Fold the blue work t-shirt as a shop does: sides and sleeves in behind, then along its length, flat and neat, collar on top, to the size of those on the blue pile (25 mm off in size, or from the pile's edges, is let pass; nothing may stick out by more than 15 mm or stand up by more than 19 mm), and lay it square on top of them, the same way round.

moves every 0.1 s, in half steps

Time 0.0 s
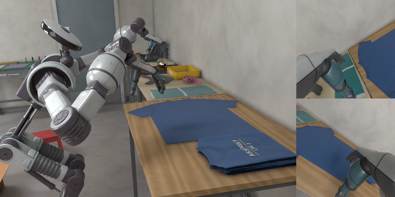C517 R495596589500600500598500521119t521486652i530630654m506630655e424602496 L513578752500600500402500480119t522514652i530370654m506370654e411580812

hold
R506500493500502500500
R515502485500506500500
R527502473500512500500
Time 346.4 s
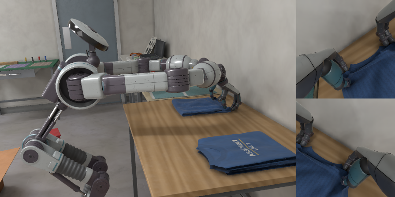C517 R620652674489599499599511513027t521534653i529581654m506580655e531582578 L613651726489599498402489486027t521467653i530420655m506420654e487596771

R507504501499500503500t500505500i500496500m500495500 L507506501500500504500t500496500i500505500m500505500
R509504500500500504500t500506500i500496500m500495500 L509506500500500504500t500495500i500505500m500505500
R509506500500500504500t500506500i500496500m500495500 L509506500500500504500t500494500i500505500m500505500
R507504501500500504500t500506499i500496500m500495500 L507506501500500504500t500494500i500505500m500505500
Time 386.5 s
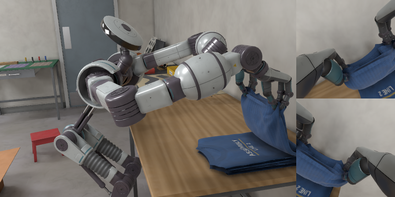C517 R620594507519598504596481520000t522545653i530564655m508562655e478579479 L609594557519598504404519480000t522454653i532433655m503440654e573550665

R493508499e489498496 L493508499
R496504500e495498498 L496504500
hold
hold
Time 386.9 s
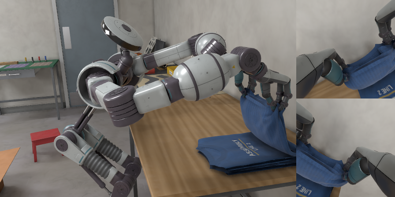C517 R619595506519598504596481520000t522545653i530564655m508562655e477579478 L608595557518598504404519480000t522454653i532433655m503440654e573551665

hold
hold
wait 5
R495504498 L496504500
R490508498 L490508498501500497500
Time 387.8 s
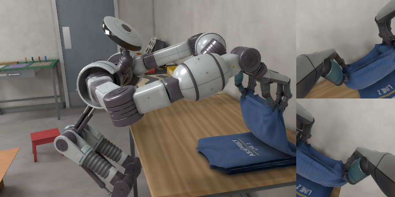C517 R619596506519598504596481520000t522545653i530564655m508562655e476579478 L608595557518598504404519480000t522454653i532433655m503440654e573551665

R485514496501500497500 L483514497e493482494
R481518496 L479518496e489470494
R472524495501500497500 L474522496501500497500e491480489
R469530494501500497500 L469528494501500497500
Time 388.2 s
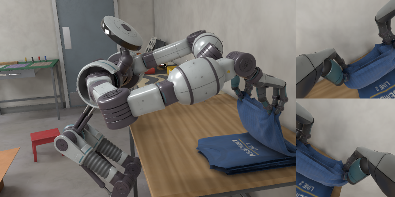C517 R614599506520598504596479520000t522545653i530564655m508562655e471580476 L604599556520598504404521480000t522454653i532433655m503440654e571547664

R465532491500498496500 L466532493501500497500
R464534492 L464536494501498497500
R464536492501500497500 L464536492501498497500
R464534492503500497500 L461534491501500497500
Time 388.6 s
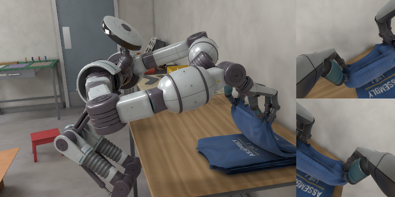C517 R607607504523597504595477520000t522545653i530564655m508562655e461584474 L596607555523597505405523479000t522454653i532433655m503440654e571550660

R462536493503500497500 L462534493501500497500e492494482
R464536492501500497500 L464536494501500497500
R464536492501500497500 L464534492501500497500
R464536494501500497500 L464536492501500497500
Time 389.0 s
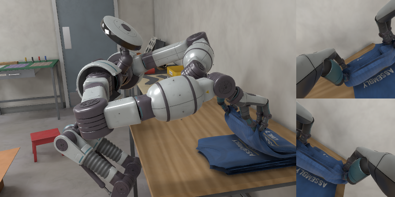C517 R599614502525597505594474520000t522545653i530564655m508562655e451587472 L588614553525597505405526480000t522454653i532433655m503440654e570550656

R465536491501500497500 L466534493501500497500e503530481
R468532492501498497500 L469532494501500497500e508548483
R473526494501498497500e464502498 L473528494501500497500e506542484
R479522496501500497500 L479522496501500497500e502526484
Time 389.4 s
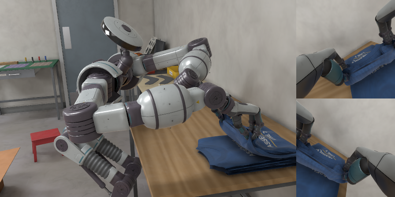C517 R593622501527596506594472520000t522545653i530565655m508562655e442589471 L582621552527596506406528480000t522454653i532433655m503440654e571558652

R484514498e478496501 L483514497e495510489
R487514499 L487514499
R495510498
hold
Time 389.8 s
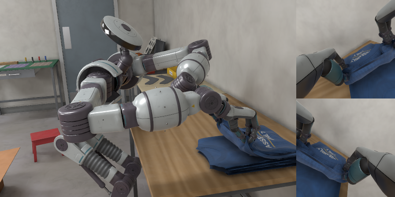C517 R590624500528596506594471520000t522545653i530565655m508562655e439588471 L579624551528596506406529480000t522454653i532433655m503440654e571559651

hold
L498500501
hold
hold
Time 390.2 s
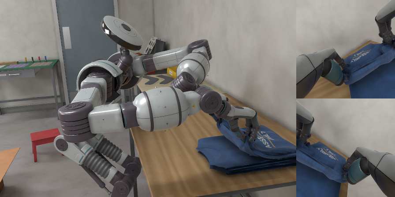C517 R590624500528596506594471520000t522545653i530565655m508562655e439588471 L579624551528596506406529480000t522454653i532433655m503440654e571559650

hold
hold
L500500500499500498500
hold
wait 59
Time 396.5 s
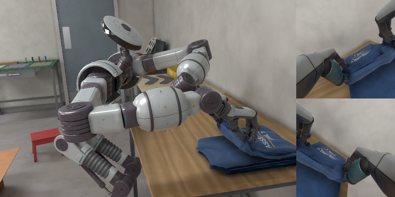C517 R590624500528596506594471520000t522545653i530565655m508562655e439588471 L579624551529596506406529480000t522454653i532433655m503440654e571559650

R496502500 L496502500
R493506499 L493506499
R488510497 L488510497501500502500
R483514497 L485514496
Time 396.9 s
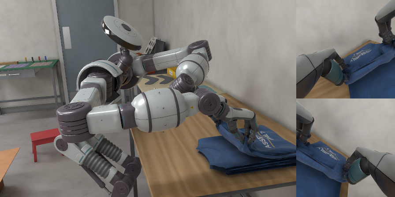C517 R588626500528596506594471520000t522545653i530565655m508562655e437588471 L577626551528596506406529480000t522454653i532433655m503440654e571560650

R481518496499500503500 L481516496499500503500
R479520496500500504500 L477520497500500504500
R476522495500500504500 L477524497498500505500
R475526493498500505500 L476526495498500505500
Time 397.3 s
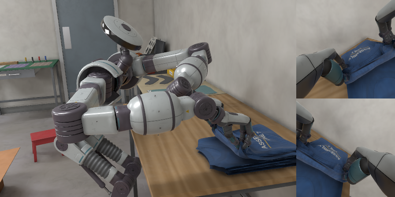C517 R583630499526597505594474520000t522545653i530565655m508562655e433588471 L573630550525597505405526480000t522454653i532433655m503440654e570563648

R475528493498500505500 L473526494499500507500
R474528496499500507500 L473526494
R476526495499500507500 L476526495499500507500
R479522496499500507500 L479524496499500507500
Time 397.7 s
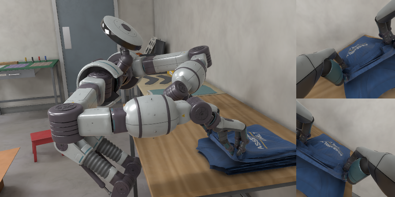C517 R578636498521598504596478520000t522545653i530564655m508562655e430589471 L567636549521598504404521480000t522454653i532433655m503440654e570567646

R483520497499500507500 L483520497499500507500
R486518498499500507500 L485518496499500507500
R489514496 L490514498
R492512497500500504500 L493512499
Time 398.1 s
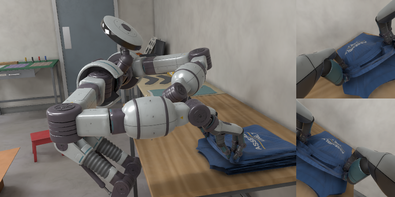C517 R575639497518598504596482520000t522545653i530564655m508562655e428589471 L565639548518598503404518480000t522455653i531433655m503440654e570570645

L495510498501500502500
hold
hold
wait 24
R497502499 L497504499499500503500
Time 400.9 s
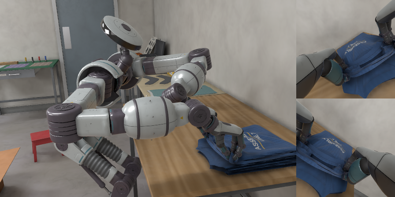C517 R575640497517599503596483520000t522545653i530564655m508562655e428589471 L564639548518598504404518479000t522455653i531433655m503440654e570570644

Rt502528489i499485493m498493495 L497502499500500504500t502473489i498517492m503505496
R495500498499500503500t500508497i499502498m498507499 L496502500500500504500t500493496i498500497m502491499
R495500498498500505500t499494500i499514500m498516499 L496502500500500504500t499507500i498489499m502483501
R495498498499500507500t499490500i499514500m499515500 L496500500499500507500t498510500i498489499m501484500
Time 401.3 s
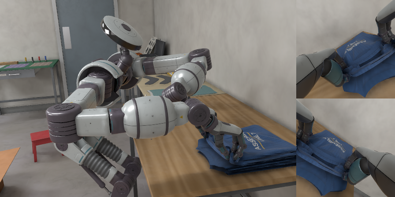C517 R573639497514599503597485520008t521544653i530573654m506572654e428589471 L563639548515599503403515479010t522457653i530426654m505427655e571571645

R497498499499500507500t500488501i500512500m499514500 L497500499500500509500t498511501i499490500m501486500
R497498499499500507500t500493500i500508499m500509499 L497500499499500507500i499493500
R497500499499500507500t500499500i500505499m500506499 L497500499499500507500t500501500i499495500m500498500
R495500498499500507500t500501500 L496500500499500507500m500502500
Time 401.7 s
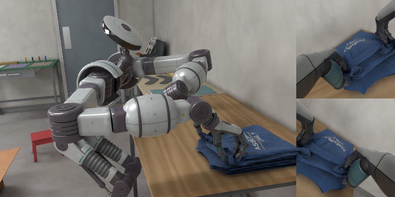C517 R572639497509600502597490521027t521536653i530583654m506584654e430589471 L562639548509600502403510479027t521465653i529418654m506418654e571572646

R495500498499500507500t500506499i500500501m500500501 L495500498499500507500t501494499i501500500m500501500
R495500498499500507500t501514497i500493499m500495500 L495500498498500505500t501489498i501506499m500501499
Rt502524493i500485497m500491498 L496500500498500505500t501483496i500510498m500503499
R497498499500500504500t503526491i500483495m500490497 L496500500498500505500t501483495i500511497m500504498
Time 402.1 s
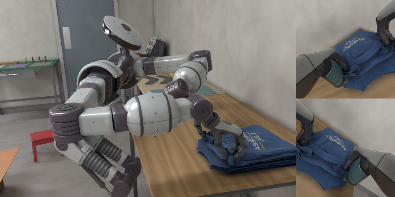C517 R571639496505600501598495521004t522552649i530574652m506579653e431589471 L561639547505600501402505479009t522452651i530424653m506421653e572573647

R497498499500500504500t502515495i500490497m500494498 L497500499500500504500t501490497i500507498m500503499
R498500501t501504499i500496499m500498500 Lt500498500i500502500m500501500
Rt500499501i499499500m500500501 Lt500503501i500499501m500500501
Rt500496502i500500501 Lt500504502i500498501m500499501
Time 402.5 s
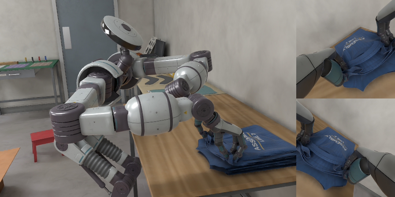C517 R571639496504600501598496521002t522553650i530574653m506577653e431589471 L560639547504600501402504479006t522450651i530425653m506422653e572573647

Rt499495502i500501501m500500501 Lt500504502m500500501
Rt500495502 Lt499504502i500498501
Rt499496501
Rt500497501i500501501 Lt500502500
Rt500497501i500502501 Lt500501500
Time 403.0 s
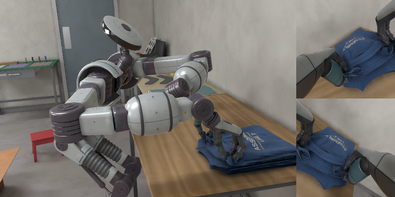C517 R571639496504600501598496521009t522547652i530575654m506577654e431589471 L560639547504600501402504479012t522455652i530424654m506422654e572573647

hold
Rt500498501
Lt500501500
R500500500498500501500i500501500
R497500499497500503500t500495500i500504500m500503500 L496500500500500504500t500505501i500497501m500498501
R493500499499500507500t500488500i500509500m500508500 L493500499499500507500t500511501i500492501m500493500
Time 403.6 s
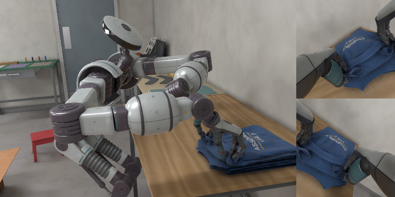C517 R571639496503600500598497521013t522544653i530577654m506578654e432589471 L560639547503600501402503479014t521457653i530423654m506421654e572574647

R490500498499500507500t500484500i500511500m500510500 L490498498497500508500t500515500i500489500m500491500
R488498497499500507500t500487500i500509500m500509500 L488498497499500507500t500512500i500490500m500492500
R485498496500500509500i500506500m500506500 L486498498499500507500i500492500
R486498498500500509500m500504500 L486498498499500507500i500495500e500492500
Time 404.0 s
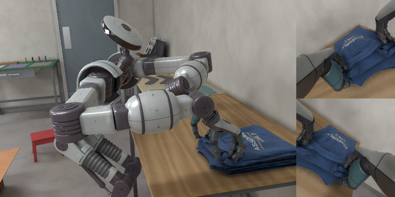C517 R568638495497600500598503521039t521529653i530588654m506589654e432588471 L557638546497600499402497479039t521471653i530412654m506412655e572575648

R488500497499500507500i500501500e502494499 L488498497499500507500e498480501
R488500497497500508500 L488498497499500507500e498480501
R489496496497500508500m500499500 L488498499499500507500e499488503
R488500499499500507500m500498500 L488500499500500509500i500502500
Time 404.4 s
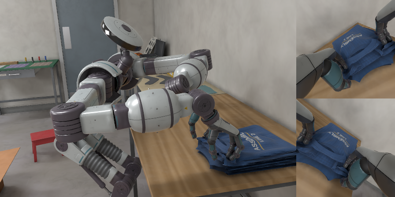C517 R565638495492600498597509521042t521528653i530589654m506591654e432588471 L554638546492600499402492479041t521472653i530409654m506411655e572572648

R490498498499500507500m500498500 L490498498499500507500m500500499
R488502499m500497500 L490502498498500505500
R489500496 L489500496i500501500
R488502497m500497499 L488502497
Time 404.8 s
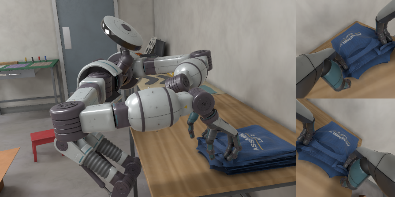C517 R562638494489599497597512521041t521528653i530589654m506590655e432587471 L552638545488599497403488480041t521472653i530411654m506411654e572572648

R486502498m500497499 L486502498
R488502497 L488502497m500500501
R488504497m501497500 L488502497
R488504497 L488504497
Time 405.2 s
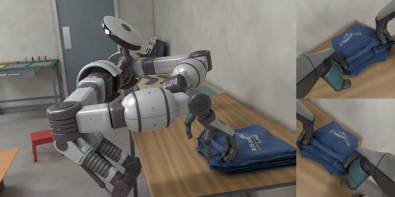C517 R560638494489599497597512521041t521528653i530589654m506589654e429587471 L549638545489599497403488480041t521472653i530411654m506411655e572573646

R488502497 L488504497
R488502497m500499500 L488502497
R488504497 L488502499
R486504498m499501500 L488502499
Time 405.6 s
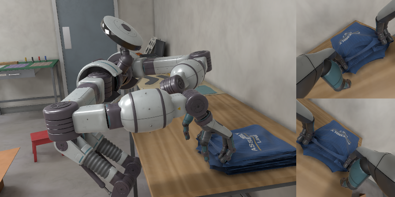C517 R557639493489599497597512521039t521528653i530589654m507586654e426587472 L546639544489599497403488480041t521472653i530411654m506411655e571573645

R487502499 L486502498
R488502499 L486502498
R490502498m500501500 L488502499
R490502498m500501500 L490502498i500501500
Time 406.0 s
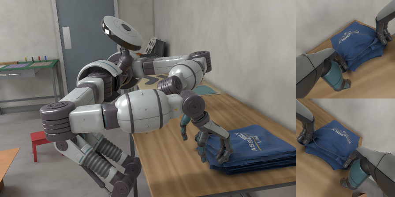C517 R554639493489599497597512521040t521528653i530589654m506587654e423587472 L544639544489599497403488480041t521472653i530411654m506411655e570573643

R492500497 L492502497
R493500499 L493502499
Li500502500
hold
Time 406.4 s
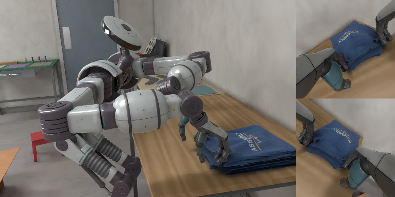C517 R553640492489599497597512521040t521528653i530589654m506588654e422587472 L542639543489599497403488480041t521472653i530411655m506411655e570573642

hold
hold
R499500498
hold
hold
Li500502500
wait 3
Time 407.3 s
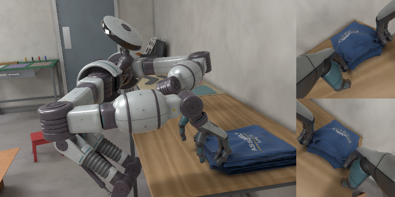C517 R553640492488599497597512521040t521528653i530589654m506588654e422587472 L543639543489599497403488480040t521472653i530412655m506411655e570573643

hold
Li500501500
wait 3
R500494500 L500494500e497484499
R500486500 L500486500e496470500
R500476500 L497476499e495458502
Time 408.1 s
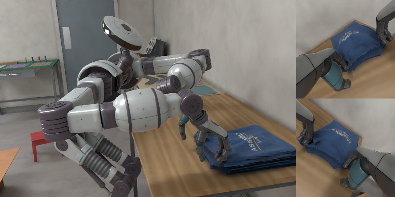C517 R553638492488599497597512521040t521528653i530589654m506588654e422587472 L543637543489599497403488480040t521472653i530412655m506411655e570570643

R500470500e502498499 L500470500e495460502
R500468500499500503500e502496499 L501468502501500502500i500500499e498472505
R503464501500500504500e508496499 L503464501500500504500e500478509
R508464499499500507500 L503464503499500507500e498464514
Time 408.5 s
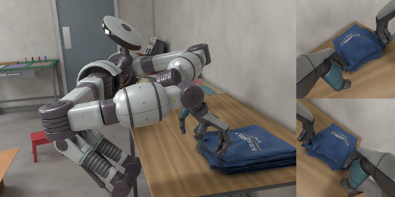C517 R553630492487599497597514521040t521528653i530589654m506588654e423586472 L543630544486599497403486480040t521472653i530412654m506411655e569563644

R510464498499500507500 L507464506499500507500e495448518
R512462497499500507500 L510464509499500507500e500458524
R514464496499500507500 L511464510499500507500i500501500e504478524
R520464496499500507500 L514462511499500507500e507486525
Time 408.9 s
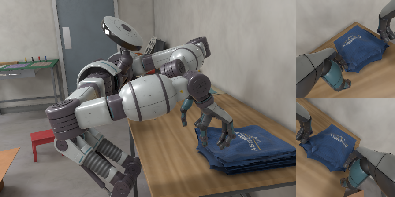C517 R556622492482598497596519521040t521528653i530589654m506588654e430585471 L544622545481598496404481480040t521472653i530412654m506411655e569555648

R521468493497500508500 L515468515499500507500
R523466492498500505500 L517468514498500505500e503474527
R519474494498500505500 L515476515500500504500e497458528
R514478496 L512480512500500504500e497466523
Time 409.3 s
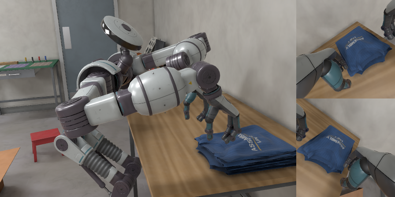C517 R560616490477597495595523520040t521528653i530589654m506588654e438584471 L548616549478597495405477480040t521472653i530412654m506411655e569550654

R509486496499500503500 L508486508
R507492497 L506490504
hold
L500500500
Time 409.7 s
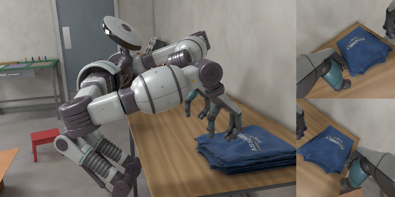C517 R561615490477597495595524520040t521528653i530589654m506588654e441583471 L548615549477597495405476480040t521472653i530412654m506411655e569548656

hold
hold
hold
Rt505502501i500505501m500501500
Rt535519498i501525500m500517504
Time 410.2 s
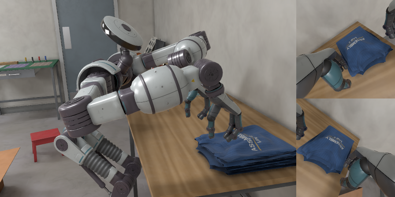C517 R561614489477597495595524520041t524529654i530591655m506589654e441583471 L548615549477597495405476480040t521472653i530412654m506411655e569548656

Rt560543482i504561488m500551502
Rt560566461i506571475m500574491
Rt528576446i506557471m501576474
Rt496562453i504532476m501548476
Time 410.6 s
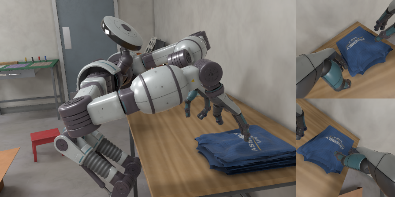C517 R561614490477597495595524520047t591602611i536666631m506671643e441583471 L548615549477597495405476480040t521472653i530412654m506411655e569548656

Rt483538470i502515486m501522484
Rt491514488i501508492m500512488
Rt493506497m500508491
R503502501500498500500t496502500i500501498
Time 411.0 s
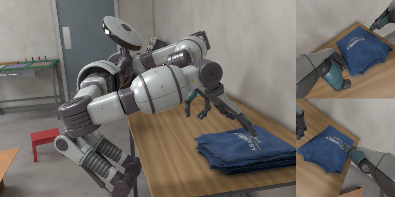C517 R561615489477597495595524520036t576627591i537678619m506688627e441583471 L548615549477597495405476480040t521472653i530412654m506411655e569548656

R507504501501494497500t495502501
R514508502504490494500
R519512504505486491500
R522516506506482489500
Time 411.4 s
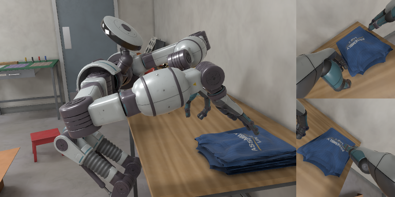C517 R564617490482598496594519529035t573628592i537677619m506689626e442584471 L548615549477597495405476480040t521472653i530412654m506411655e569548656

R527520506508480488500t501500500
R528520505510480487500
R528520505510480487500
R528522505507478486500
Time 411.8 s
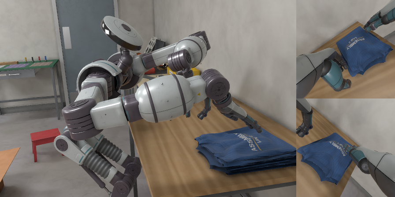C517 R571621492491600500589508544036t576627592i537677619m506689626e443586471 L548615549477597495405476480040t521472653i530412654m506411655e569548656

R528522505507478486500t498501500
R527522506507480486500
R527522506507480486500
R527522506510478487500t500500499
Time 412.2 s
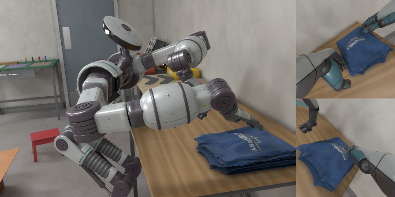C517 R577626493501600505581496559036t574628592i537677619m506689626e446589471 L548615549477597495405476480040t521472653i530412654m506411655e569548656

R528524503510478487500t501500500e521508502
R528524503507480486500t499500500
R527522506507480486500
R527524506508478488500t498501500
